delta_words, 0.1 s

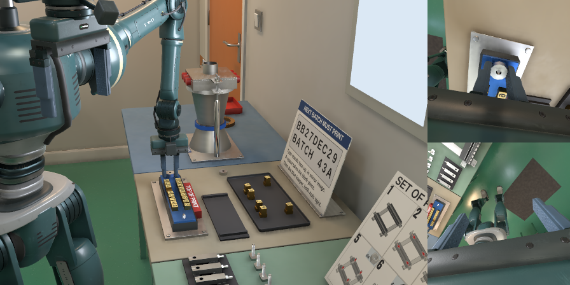R -202 229 736, 0 100 0, -46 0 -89, 110. L -133 695 1453, 0 100 0, 98 0 21, 25. Base. Camera 749, 0 38 93, 100 0 0

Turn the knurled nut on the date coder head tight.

R right 0 L right 1 ccw 4 close 6 B500500500
